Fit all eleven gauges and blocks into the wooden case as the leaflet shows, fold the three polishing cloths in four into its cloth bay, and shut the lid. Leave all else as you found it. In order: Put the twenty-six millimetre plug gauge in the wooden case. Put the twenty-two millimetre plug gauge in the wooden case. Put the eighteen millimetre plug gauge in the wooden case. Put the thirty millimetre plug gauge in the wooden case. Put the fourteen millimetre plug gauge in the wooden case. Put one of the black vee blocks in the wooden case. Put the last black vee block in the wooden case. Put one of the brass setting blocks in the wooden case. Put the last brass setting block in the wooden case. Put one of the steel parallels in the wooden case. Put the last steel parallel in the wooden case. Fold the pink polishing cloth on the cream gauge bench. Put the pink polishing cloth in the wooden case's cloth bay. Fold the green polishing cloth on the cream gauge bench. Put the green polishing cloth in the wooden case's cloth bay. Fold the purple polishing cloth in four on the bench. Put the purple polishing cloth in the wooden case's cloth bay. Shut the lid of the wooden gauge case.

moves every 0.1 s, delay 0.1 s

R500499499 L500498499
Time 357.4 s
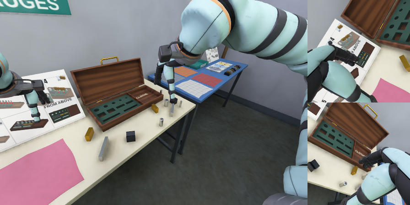C534 R508542330500600500460500592080t513490603i518589604m503590605e591515307 L412565326500600500540500409081t513510603i518411604m503410605e381547248 E476528

E508501
E530504
E561508
E594513
R500498498 L500499498 E621516
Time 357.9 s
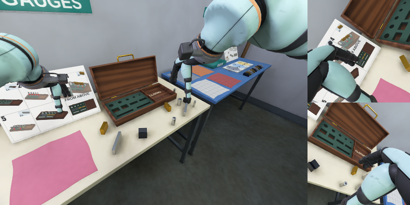C536 R524542328500600500474500597080t513490603i518589604m503590605e602515292 L429564338500600500526500403081t513510603i518411604m503410605e386547266 E485529

E639519
E645520
E639519
E621516
E593512
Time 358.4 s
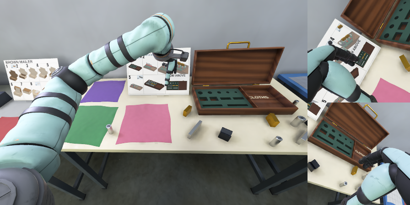C541 R584540286500600500546500589080t513490603i518589604m503590605e618513208 L521562358500600500454500411081t513510603i518411604m503410605e440545333 E528535

E559508
hold
hold
hold
hold
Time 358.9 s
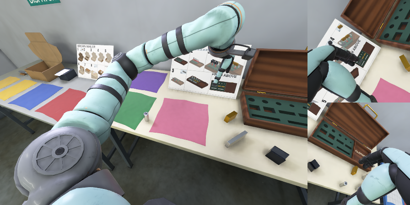C542 R596539262500600500567500574080t513490603i518589604m503590605e609512177 L554562348500600500433500426081t513510603i518411604m503410605e469544345 E543537

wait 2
L492502500500499500500t500499500i500501500m500502500
L483505501500498500500t500493501i500507501m500507500
L474509503500497500500t500489501i500512501m500512500
L468512504500495500500t500486501i500514501m500512500
L463513505500495500500t500487500i500512500m500512500
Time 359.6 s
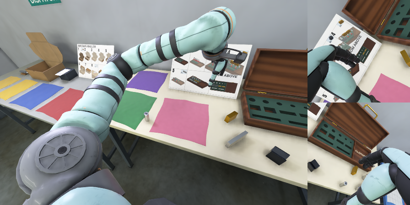C542 R596540262500600500568500574080t513490603i518589604m503590605e608512177 L548565349500600500434500424075t513505604i518418605m503417605e463545346 E543537

L460514505500495500500t500497500i500500499m500501500
L460516505500494500500t500490500i500506500m500504500
L460516505500494500500t500497500i500502500
L460515505500495501500t500496500i500505500m500505500
L460516505499495501500i500501500m500502500
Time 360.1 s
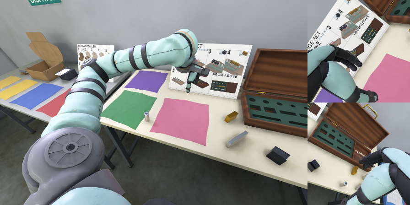C542 R596539262500600500568500574080t513490603i518589604m503590605e609512177 L527573352501600501443501418050t513491605i518429605m504426605e441546344 E543537

L460516505499494500500t500488499i500508500m500504500
L460515505500494500500t500499500i500501500m500502500
L460515505500494501500t500494500i500505500m500503500
L460515505500494501500t500505500i500497500m500501500
L460515505500494500500
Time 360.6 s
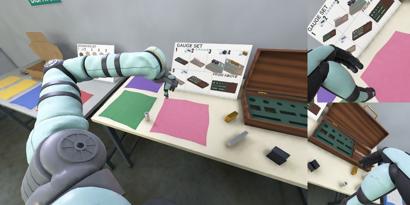C542 R596539262500600500568500574080t513490603i518589604m503590605e609512177 L505583355501600500452500412041t513486605i518433605m504431605e418541335 E543537

L460515505500495500500
L461516505500495501500
L463517504500495501500
L471523503500496500500
L480528502500497500500
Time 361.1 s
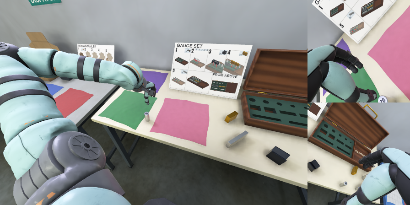C542 R597539262500600500568500574080t513490603i518589604m503590605e609512178 L484593358500600500461500408046t513490604i518431605m504431605e407522319 E543537

L490529501
L497526500
L499520499
L499513498
L500506498
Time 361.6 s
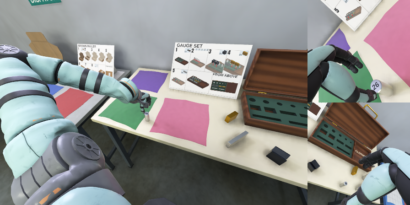C542 R597539262500600500568500574080t513490603i518589604m503590605e609512177 L478608358500600500463500407046t513490604i518431605m504431605e407526321 E543537

hold
hold
hold
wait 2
L499497499
L499496498
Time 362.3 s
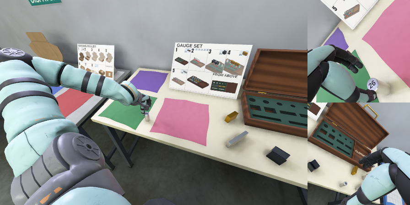C542 R597539262500600500568500574080t513490603i518589604m503590605e609512177 L479610358500600500463500407046t513490604i518431605m504431605e407528322 E543537

hold
L500498499
hold
L500499499
L500502499
L499505499
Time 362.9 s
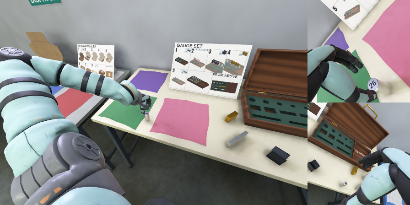C542 R597539262500600500568500574080t513490603i518589604m503590605e609512177 L479609358500600500463500407046t513490604i518431605m504431605e407527322 E543537

L499510499
L499514499
L499516500
L500515500
L500510499
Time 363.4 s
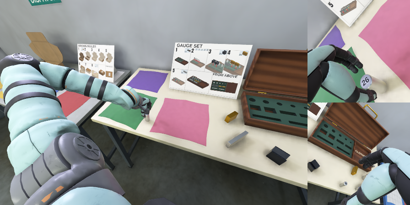C542 R597539262500600500568500574080t513490603i518589604m503590605e609512178 L478616359500600500463500407046t513490604i518431605m504431605e407533325 E543537

L499505499
L499502499
hold
hold
L500498499
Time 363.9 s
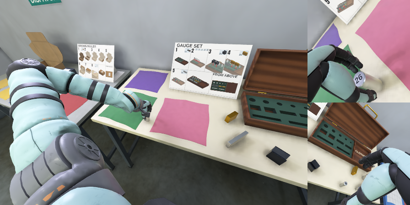C542 R597539262500600500568500574080t513490603i518589604m503590605e609512177 L478620359500600500463500407046t513490604i518431605m504431605e407536326 E543537

Lt500497500i500503500m500503500
Lt500495500i500505500m500505500
Lt500495500m500505500
Lt500495500i500505500m500505500
Lt500496500i500505500m500505500
Lt500496500i500505500m500505500
Lt500496500i500505500m500505500
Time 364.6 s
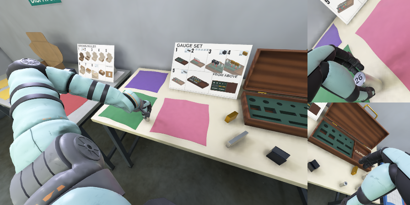C542 R597539262500600500568500574080t513490603i518589604m503590605e609512177 L478620359500600500463500407033t513484604i518438605m504438605e407536326 E543537

Lt500496500i500505500m500505500
Lt500496500i500506500m500505500
Lt500501500i500506500m500505500
Li500506500m500505500
Lm500506500
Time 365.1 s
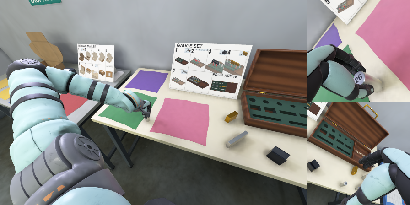C542 R597539262500600500568500574080t513490603i518589604m503590605e609512178 L478619359500600500463500407022t513481605i518446606m504445606e407536326 E543537

Lt500491498i500504498m500502499
Lt502477494i499510496m500504498
Lt503466487i499517492m500507496
Lt503466486i499519491m500510495
Lt503467486i499521491m501512494
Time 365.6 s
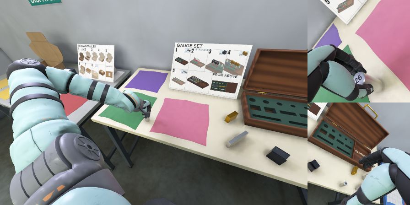C542 R596539262500600500568500574080t513490603i518589604m503590605e609512177 L478620359500600500463500407018t513479604i517448605m503447606e407536326 E543537

Lt502474491i499517494m501510496
Lt502477492i499515494m501509496
hold
Lt502475491
L500497499
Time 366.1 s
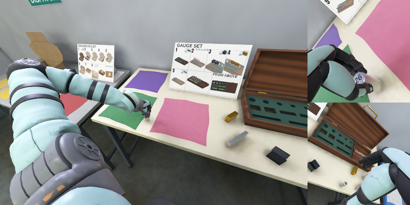C542 R597539262500600500568500574080t513490603i518589604m503590605e609512177 L478620359500600500463500407018t513478604i519449605m504447605e407536326 E543537

L500491499
L500484499500499500500
L501476498t503473489i497516493m500510495
L503470498500501500500t504470488i497518492m500512495
L508467499500505500500t505467486i498520491m501513494
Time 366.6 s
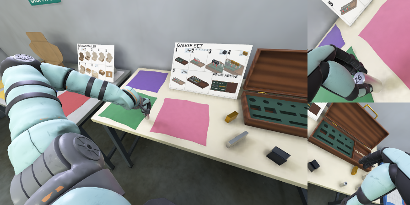C542 R596539262500600500568500574080t513490603i518589604m503590605e609512177 L479614358500600500464500407017t512478604i519449605m503447605e407531324 E543537

L514467499500508499500
L519468499500511499500t503467486m501511495
L522470499500512500500
L520474499500510500500
L516478499500508500500
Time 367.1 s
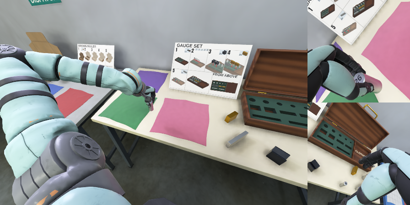C542 R597539262500600500568500574080t513490603i518589604m503590605e609512177 L487598359500600500450500414017t515478604i515449605m503448605e407526322 E543537

L511483499500506500500
L507488499500504500500t501468486
hold
L501497499500501500500
Lt500468486
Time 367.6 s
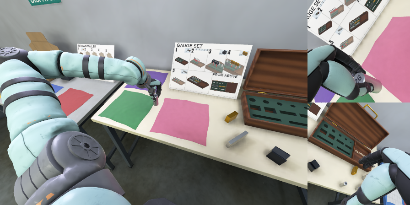C542 R596539262500600500568500574080t513490603i518589604m503590605e609512177 L492590359500600500441500419017t515478604i515449605m503448605e408528323 E543537

hold
hold
B502496502
B505489505
B509481509
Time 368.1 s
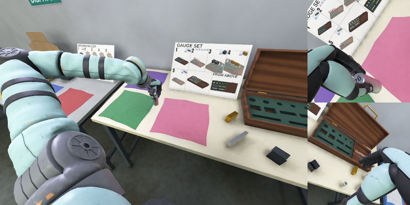C542 R597539262500600500568500574080t513490603i518589604m503590605e610512177 L493591359500600499441500419017t513478604i515449605m503448605e409528323 E543537

B512474512
B515467515
L502497497 B518460519
Lt500468486 B522454522
B524449524
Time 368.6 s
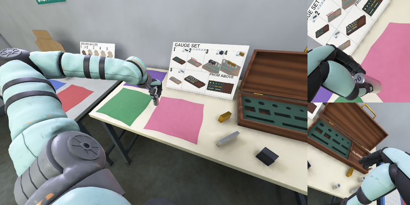C542 R597539262500600500568500574080t513490603i518589604m503590605e610513177 L493591359500600499441500419017t513478604i515449605m503448605e409528324 E543537

B526446525
B528442527
B529439529
B530438529
B530438529
